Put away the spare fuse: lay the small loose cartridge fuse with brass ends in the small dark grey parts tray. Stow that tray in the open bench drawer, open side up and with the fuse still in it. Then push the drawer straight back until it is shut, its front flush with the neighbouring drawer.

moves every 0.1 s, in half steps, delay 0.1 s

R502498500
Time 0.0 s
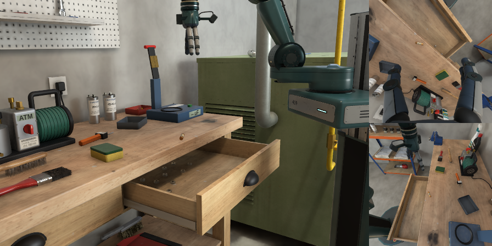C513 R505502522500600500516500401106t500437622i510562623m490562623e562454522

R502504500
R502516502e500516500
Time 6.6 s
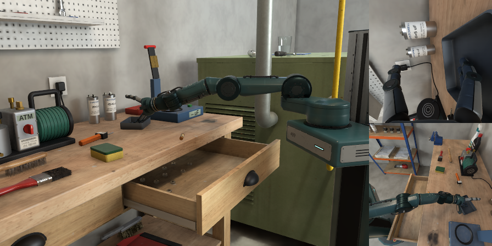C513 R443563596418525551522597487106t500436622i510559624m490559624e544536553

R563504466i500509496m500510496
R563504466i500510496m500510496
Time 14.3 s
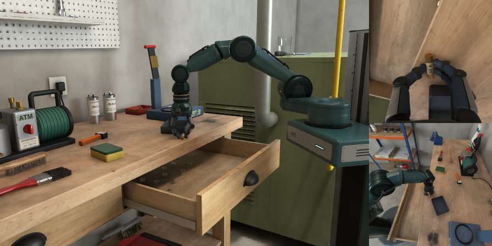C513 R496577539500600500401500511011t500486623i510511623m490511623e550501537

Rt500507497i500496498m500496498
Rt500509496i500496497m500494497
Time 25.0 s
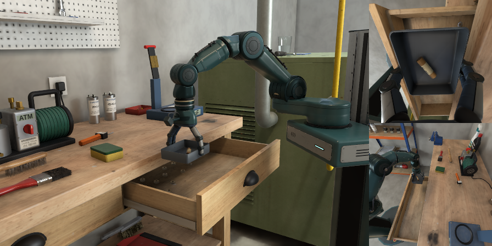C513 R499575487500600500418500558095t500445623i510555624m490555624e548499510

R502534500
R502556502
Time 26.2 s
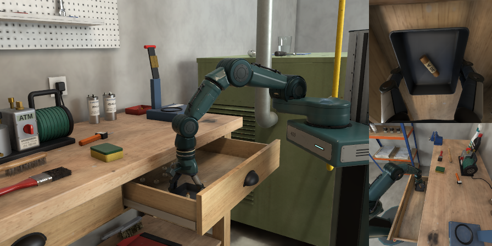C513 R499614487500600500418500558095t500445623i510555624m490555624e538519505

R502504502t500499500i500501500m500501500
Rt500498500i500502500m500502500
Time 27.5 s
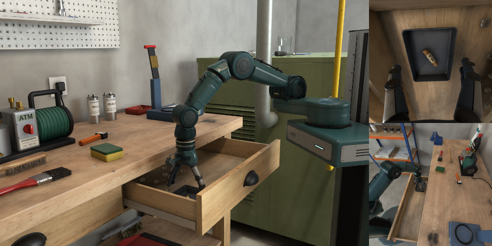C513 R499603487500600500418500558106t500437623i510563623m490563623e541512507

R530404483518502501500
R550416472520504501500
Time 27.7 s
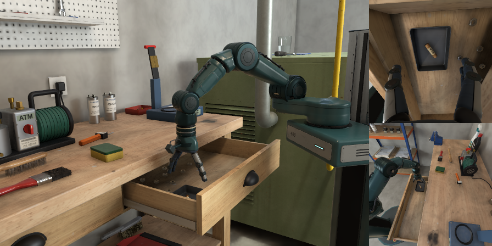C513 R500592486500600504419497558106t500437623i510563623m490563623e545505506

R571440461522504501500e548468470
R586464454524504500500
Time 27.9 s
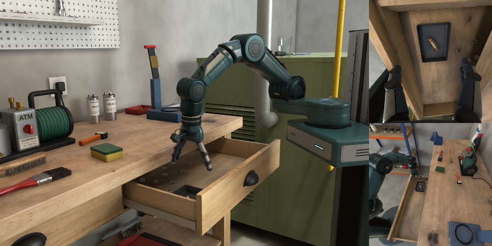C513 R505582484499599511420493559106t500437623i510563623m490563623e549499504

R593482451524504500500
R593492447523504503500
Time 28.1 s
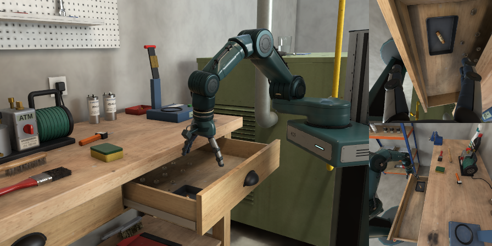C513 R514578479499598520421487559106t500437623i510563623m490563623e555497500

R593502449523504503500
R595510451522504501500
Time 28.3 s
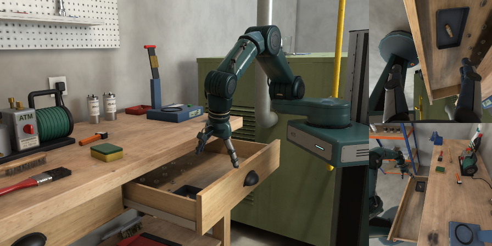C513 R524577473498596528422481559106t500437623i510563623m490563623e559495495

R588528454522504501500
R577552460522504501500
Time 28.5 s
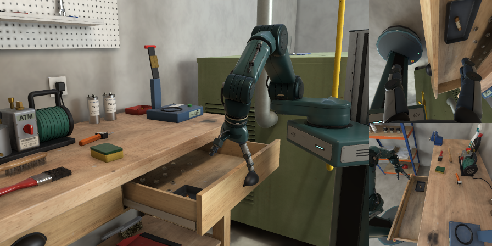C513 R532578469498594535422476559106t500437623i510563623m490563623e563496488

R554576471522504501500
R532592485522504501500
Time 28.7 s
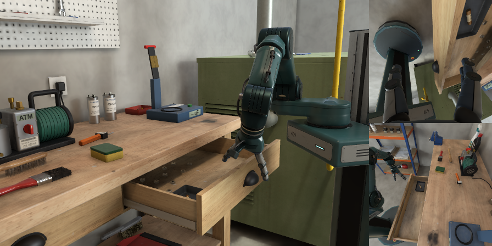C513 R543584463498589545424470557106t500437623i510563623m490563623e565499480

R512598496520504501500
R498596502518504501500
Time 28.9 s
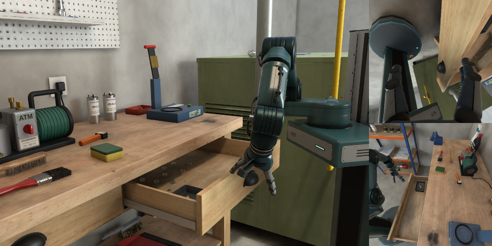C513 R546594461498585553425464555106t500437623i510563623m490563623e564507471

R495580505514504500500
R497556507508502501500
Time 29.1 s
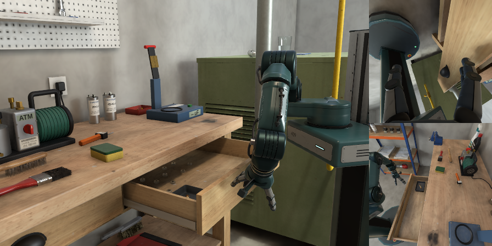C513 R546604461499581559426460553106t500437623i510563623m490563623e562516464

R499530504e497532494
R501510504
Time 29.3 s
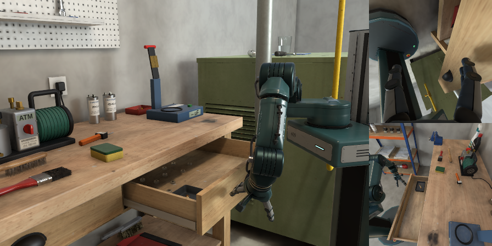C513 R546610462500579562426458553106t500437623i510563623m490563623e560522461

hold
hold
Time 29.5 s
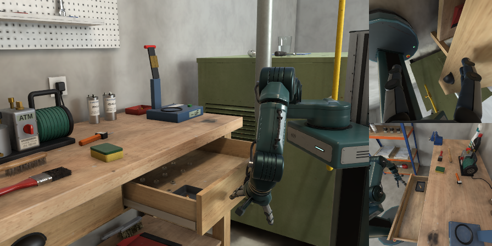C513 R546612462499578562426458553106t500437623i510563623m490563623e560524461

R487500510500500502500
R473502522501498504500
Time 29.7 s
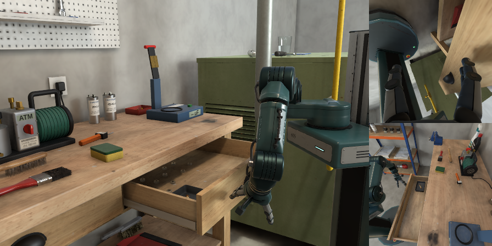C513 R546612462499578562426458553106t500437623i510563623m490563623e560524461

R461502533499498506500
R451504538499496508500
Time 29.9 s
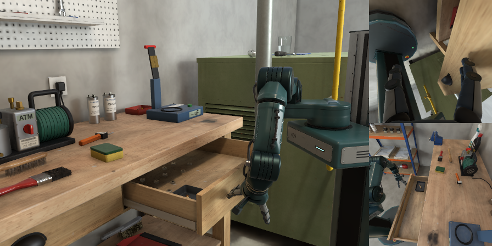C513 R544612463498578562426457552106t500437623i510563623m490563623e559524463

R439508548500496510500t500500499i500507497
R431508553500496512500i500508496
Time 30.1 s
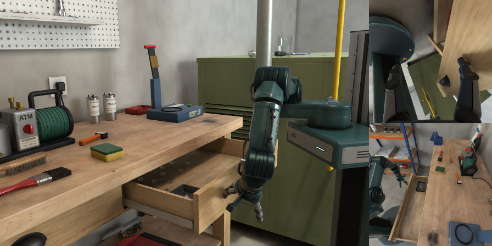C513 R538613467494578562427454551106t500437623i510556626m490562624e557524465

R430508556500496512500i500510496m500502499
R430506556500496512500t500499500i500511496
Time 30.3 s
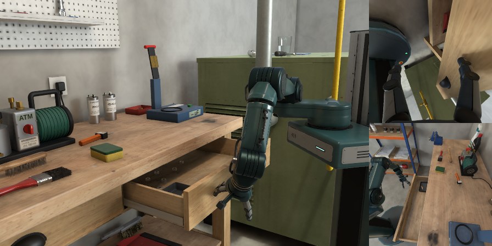C513 R531614472490578562429451550106t500437622i510556625m490562624e554524468

R429506554500496512500i500512495m500501499
R429506554500494512500i500512495
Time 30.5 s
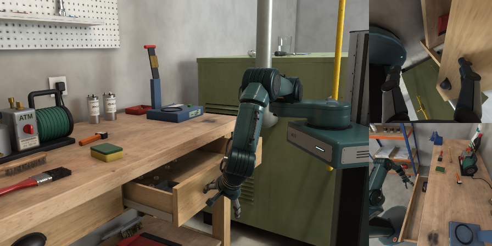C513 R523614478486577562430448549106t500437622i510557625m490563623e551525472

R429506554500494512500i500513494
R429506554500496512500i500513494
